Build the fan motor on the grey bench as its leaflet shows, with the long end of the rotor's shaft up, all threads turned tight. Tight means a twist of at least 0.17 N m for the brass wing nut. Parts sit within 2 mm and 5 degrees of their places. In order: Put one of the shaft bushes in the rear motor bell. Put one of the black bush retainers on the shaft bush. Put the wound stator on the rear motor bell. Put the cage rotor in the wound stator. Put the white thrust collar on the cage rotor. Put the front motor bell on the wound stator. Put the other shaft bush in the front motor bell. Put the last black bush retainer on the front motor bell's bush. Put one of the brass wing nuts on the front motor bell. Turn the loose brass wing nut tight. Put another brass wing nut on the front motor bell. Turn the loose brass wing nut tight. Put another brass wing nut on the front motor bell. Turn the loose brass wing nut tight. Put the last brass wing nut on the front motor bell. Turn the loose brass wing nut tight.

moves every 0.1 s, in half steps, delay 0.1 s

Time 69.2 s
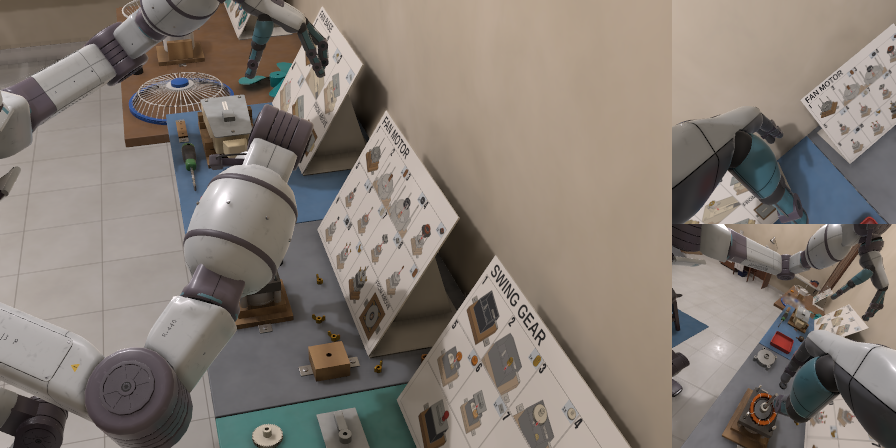C533 R457697569491600503476495597012t521536653i523581655m509554593e431695451 L469669663499600500400499495119t522514652i530370654m506370654e367679719

R500500500i500501500m500500501
Rt500491502i500509501m499500510
Rt500479503i503525503m498508532
Rt501463501i507538501m499538554
Rt501462498i507531499m500564549
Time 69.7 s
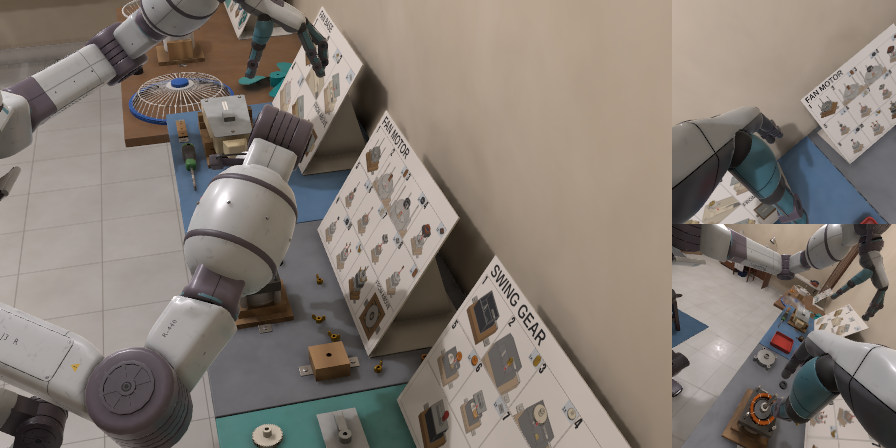C533 R457697569491600503476495597048t521516656i526605658m507563627e431695451 L469669663499600500400499495119t522514652i530370654m506370654e367679719

Ri507520497m501557528
Rt500485497i505513497m503540507
Rm502520500
hold
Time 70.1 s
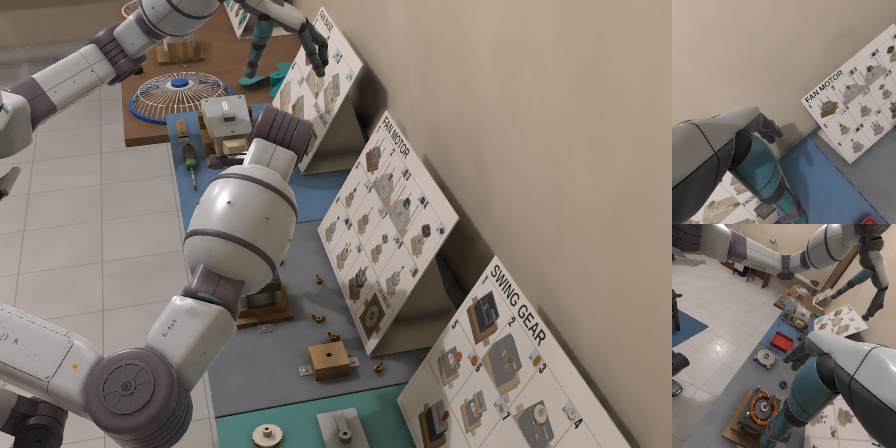C533 R457697569491600503476495597119t522488652i533628654m508626655e431695451 L469669663499600500400499495119t522514652i530370654m506370654e367679719

hold
R496482508t500503501i500497500m500496500
R489468521499502498500t500507501i500494500m500491500
R473480551499506496500t500510501i500492500m500489500
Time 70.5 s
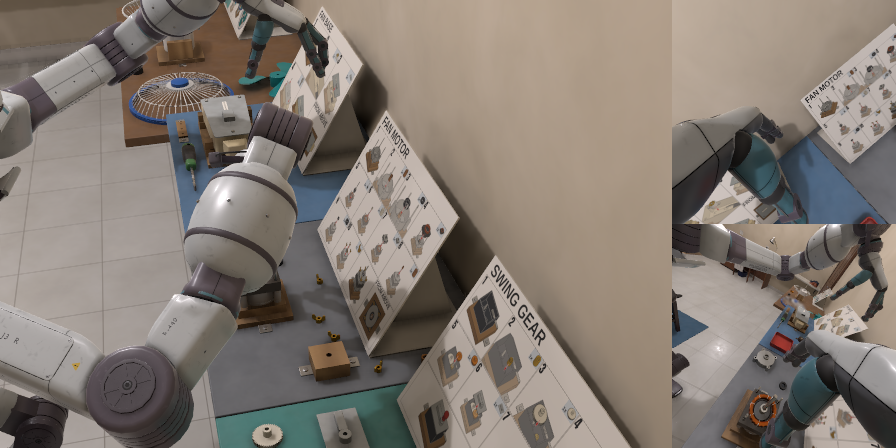C533 R456694571491600503477495597115t521490653i533624656m509625654e432693453 L469669663499600500400499495119t522514652i530370654m506370654e367679719

R458510577499508496500t500511500i500492499m500489500
R451530590499508496500t500505500i500497499m500495500e518500544
R450534593499510496500t500504500i500497500m500495500
R449536594498510494500t500503500i500499500m500499500
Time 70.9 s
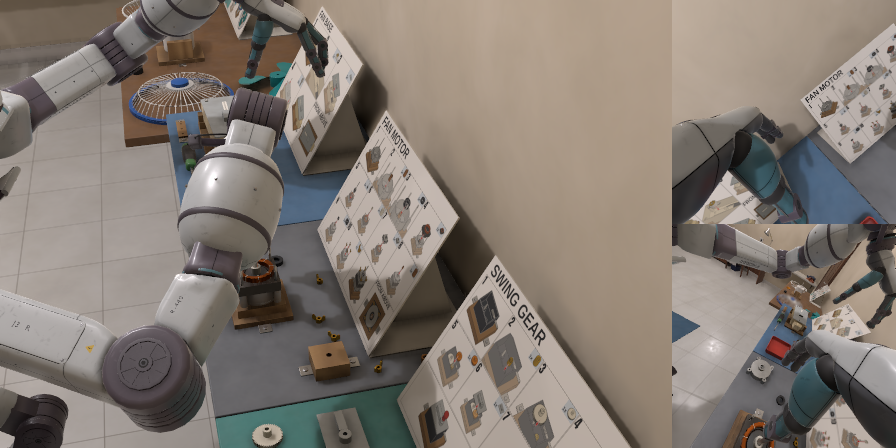C533 R449697585494600502481497598097t522499653i533617655m509616654e435692459 L469669664499600500400499495119t522514652i530370654m506370654e367679719

R446536594498510494500t500507500i500497500m500497500
R448540593498510494500t500502500m500499500
R452546589501510494500e516504561
R458564577501508494500t500498500e510516550
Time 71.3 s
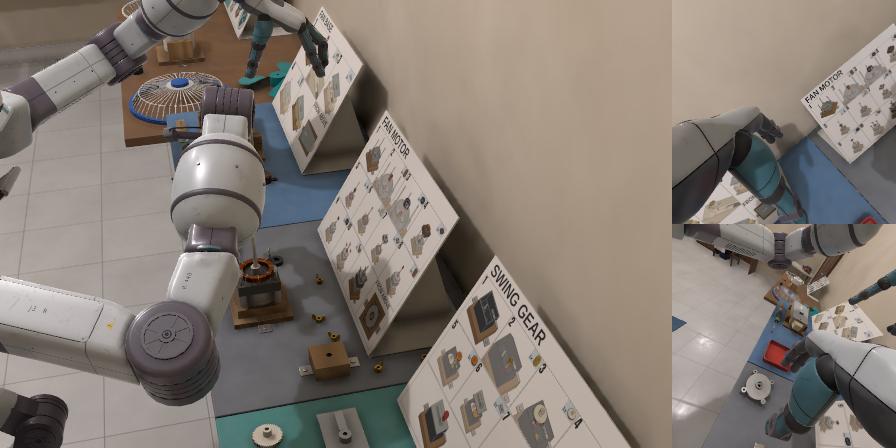C533 R437706606498600500490500599090t522503653i533614655m509614654e440692475 L469669664499600500400499495119t522514652i530370654m506370654e367679719

R466578561502506496500e505530539
R478588537
R489586518502502499500
R496566505
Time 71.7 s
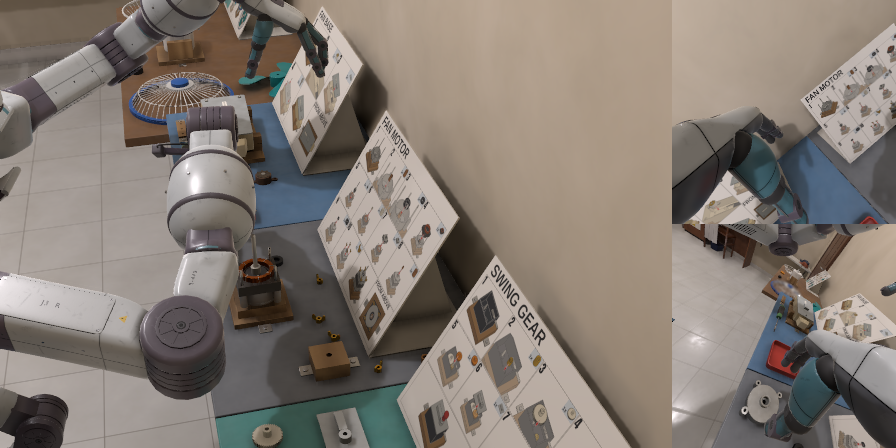C533 R433720615500600500492500600091t522503653i533614655m509614654e441697481 L469669664499600500400499495119t522514652i530370654m506370654e367679719

R498542501
R500522500
R500512500
hold
